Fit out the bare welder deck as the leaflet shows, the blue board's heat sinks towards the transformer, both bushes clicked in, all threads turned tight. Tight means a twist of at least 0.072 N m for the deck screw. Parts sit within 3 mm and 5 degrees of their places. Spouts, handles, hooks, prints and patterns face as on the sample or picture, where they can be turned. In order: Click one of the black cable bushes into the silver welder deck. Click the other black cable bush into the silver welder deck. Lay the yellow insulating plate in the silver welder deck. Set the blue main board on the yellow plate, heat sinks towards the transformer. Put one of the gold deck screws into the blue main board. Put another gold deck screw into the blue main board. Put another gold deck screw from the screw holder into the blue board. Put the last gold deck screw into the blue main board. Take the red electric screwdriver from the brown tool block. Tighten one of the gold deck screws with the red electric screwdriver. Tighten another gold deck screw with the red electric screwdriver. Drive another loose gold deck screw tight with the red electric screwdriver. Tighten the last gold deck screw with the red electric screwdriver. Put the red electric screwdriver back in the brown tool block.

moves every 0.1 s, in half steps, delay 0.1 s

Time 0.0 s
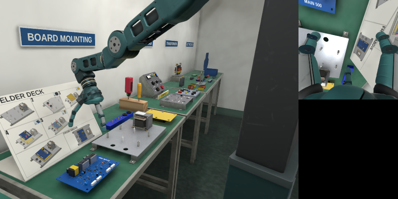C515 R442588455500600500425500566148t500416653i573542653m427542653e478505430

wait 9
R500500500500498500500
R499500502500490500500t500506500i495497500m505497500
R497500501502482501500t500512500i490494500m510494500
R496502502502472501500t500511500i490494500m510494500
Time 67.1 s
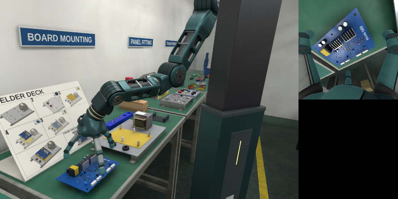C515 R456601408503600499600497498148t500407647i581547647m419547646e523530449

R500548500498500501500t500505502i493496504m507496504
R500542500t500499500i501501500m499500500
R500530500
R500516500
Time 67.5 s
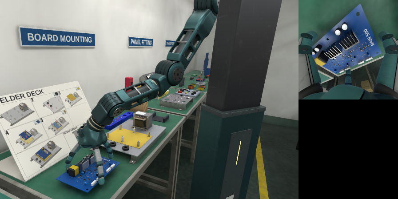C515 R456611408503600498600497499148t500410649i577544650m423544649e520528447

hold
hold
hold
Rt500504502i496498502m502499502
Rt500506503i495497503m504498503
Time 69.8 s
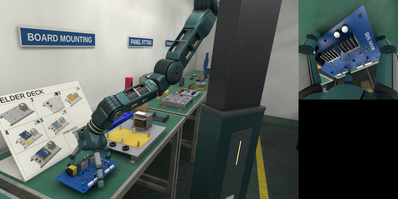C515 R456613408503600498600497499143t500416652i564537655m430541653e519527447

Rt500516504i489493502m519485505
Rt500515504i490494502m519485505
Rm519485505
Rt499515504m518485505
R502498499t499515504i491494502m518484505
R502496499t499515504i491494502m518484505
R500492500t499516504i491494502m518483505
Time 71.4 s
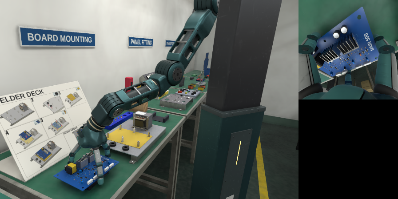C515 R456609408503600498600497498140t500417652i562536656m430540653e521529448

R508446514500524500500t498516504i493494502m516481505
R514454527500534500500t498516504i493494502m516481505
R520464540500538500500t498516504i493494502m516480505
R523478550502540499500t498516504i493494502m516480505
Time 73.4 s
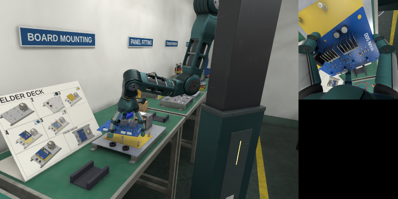C515 R481595457498600496522497403141t500417652i563536655m430540653e544543472

R525510551501522498500t498516504i496494502m516480505
R519524536t498517504i496494502m516480505
R510532520500504500500t498517504i496494501m516480505
R505524509t498517504i496494501m516480505
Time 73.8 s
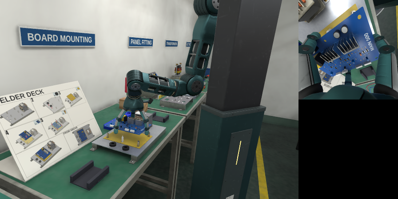C515 R486598468499600496506496400141t500417652i564537656m430540653e549544475

Rt498516504i497494501m516480505
Rt498516504i497494501m516480505
Rt498516504i497494501m516480505
Rt498516504i497494501m516480505
R498506501502498501500t498516504i497494501m516480505
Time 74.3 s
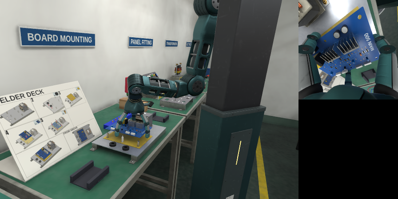C515 R486601469499600496505497400141t500417652i563537655m430540653e550544476

R498516501504498501500t498516504i497494502m516480505
R498520501t497516504i497494502m516480505
R500518500t497516504i497494501m516480505
R500514500t498516504i497494501m516480505
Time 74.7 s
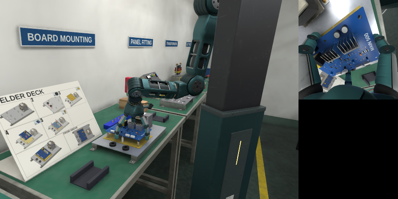C515 R486604469499600498506498400142t500417652i564537655m430540653e550544475

R500512500t498516504i497494501m516480505
Rt497516504i497494501m516480505
Rt497516504i497494501m516480505
Rt497516504i497494501m516480505
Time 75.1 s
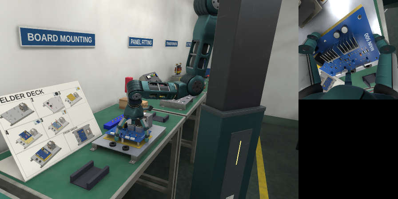C515 R486606469498600498506498400141t500417652i563537655m430540653e549544475

Rt497516504i497494501m516480505
R500500500t498512503i498495501m512485504
R500502500t499504501i499498500m504495502
Rt500499500i501500500m499500500
Ri501501500
Rt500499501i502501501m499500501
R500498500t500499501i502501501m499501500
Rt500496498i506503498m496502498
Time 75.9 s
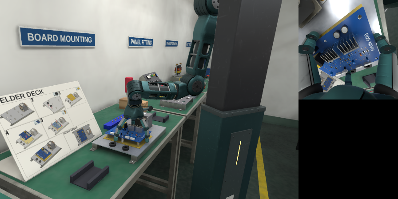C515 R486606469498600498506498400148t500413652i566538655m427542652e549544475

R500498500t500491494i512507493m490506493
R500494500t500490493i513508492m490506493
R500476500t500495496i511506493m494503495
R502454499m498501498
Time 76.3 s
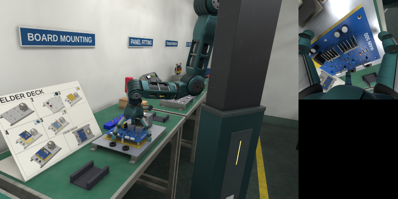C515 R486605469498600498506498400148t500404646i578545649m418547646e549544475

R500432500t500501501
R499422502
R490438509501498498500
R484468515501496498500
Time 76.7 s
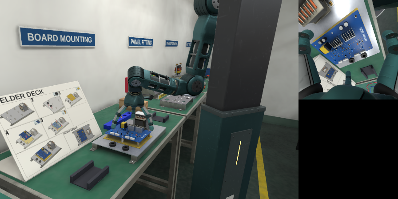C515 R485591469498600498506499400148t500404646i582547646m417548645e549544475

R480500518501496498500
R480516518501496498500
R489516512
hold
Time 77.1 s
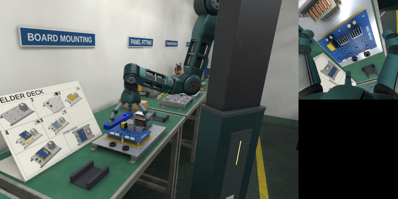C515 R482591473500600499509499400148t500404646i582547646m417548645e546544475

hold
hold
Rt500501500m501500501
Rt500503502i498499502m503498503
Rt500507504i494497504m506496505
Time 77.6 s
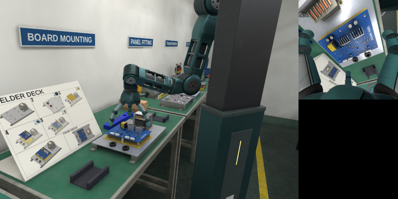C515 R482591473500600499509499400148t500405646i582547646m417548646e545544475

Rt500509506i492495506m508495506
Rt500508504m507496504
hold
Ri498499501m502499501
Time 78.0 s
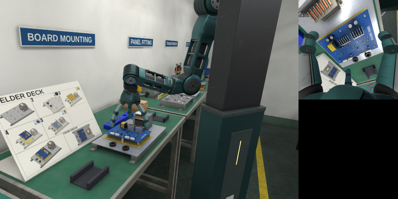C515 R482591473500600499509499400148t500414652i575543651m425543651e545544475

hold
hold
R495484506t500505500i495497500m506497500
R492468515t500511500i490494500m511494500
R483468528t500511500i490494500m510494500
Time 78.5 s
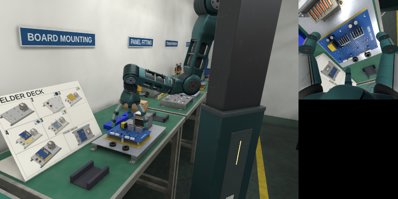C515 R481590473500600499509499400148t500418652i572541652m428541653e545543475

R476480540t500509500i490494500m510494500
R472490546t500506500i490494500m510494500
R470498548t500505500i490494500m510494500
R470502548502500501500t500505500i490494500m510494500
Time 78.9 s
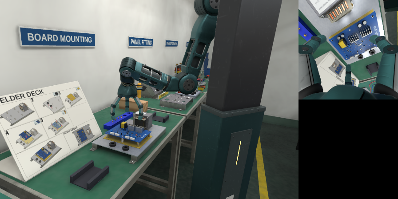C515 R477585481500600499509499400118t500431653i558533653m442533653e541543476

R470506548t500507500i490494500m510494500
R472508548t500508500i490494500m510494500
R472512548t500509500i490494500m510494499
R472514546t500509500i490494495m510494494
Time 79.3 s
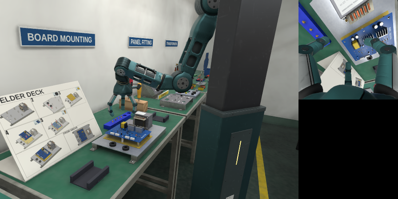C515 R470586491500600500509500400094t500439653i546526653m455526653e537542478

R472514546t500509500i490494490m510494490
R472514546t500508500i490494486m511494486
R472516546t500511496i490494489m510494490
R474518545t500512491i490494494m510494494
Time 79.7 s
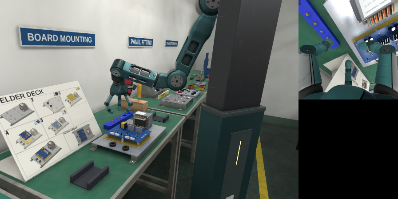C515 R464589501500600500509500400064t500451653i531518643m469518642e531540481

R473522543t500511488i491495498m509495498
R473524543t500511488i491495499m510494499
R476528540t500510493i495497500m504497500
R479534535t500508497i495497500m504498500
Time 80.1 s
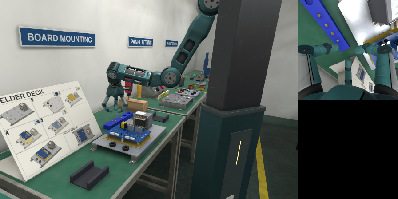C515 R458594511500600500509500400036t500466640i520512637m481511636e525538484

R482540530t500506499m503498500
R488542522t500505500
R491536513t500505500
R497522505t500506500
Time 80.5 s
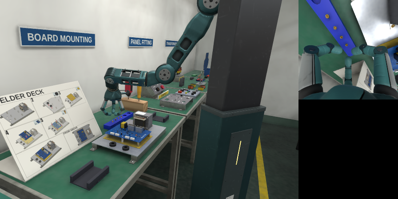C515 R455602517500600500509500400023t500475637i515509637m485509636e520535487

Rt500506500
Rt500501499i498499499m501499499
Rt500503498i494497497m505497497
R500504500t500501500i499500500m499500500
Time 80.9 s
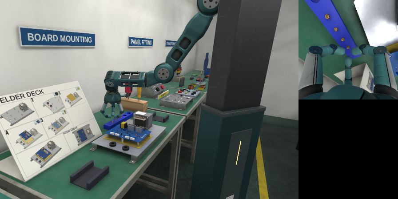C515 R454605518500600500509500400018t500482637i515509637m486508636e519534487

R501522502
R501536502t500500501
R502536501
R502528501
